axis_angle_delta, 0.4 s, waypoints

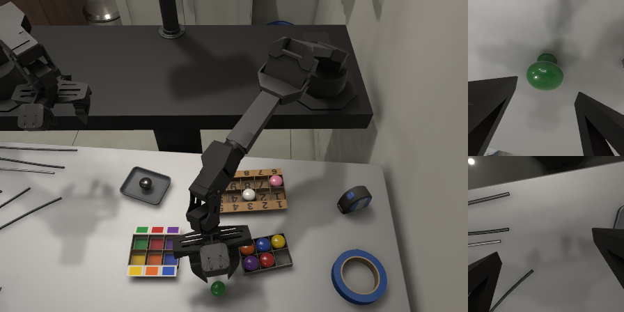R 313 -172 167, -3 2 -100, -1 100 2, 66. L 634 168 53, 48 9 -87, -16 99 1, 42. Camera 865 195 805, -58 1 -82, 1 100 0

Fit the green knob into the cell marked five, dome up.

left position: 0.3 -0.2 -0.1; rotation: 0.03 0.06 -1.00 3.3; gripper: 4.2
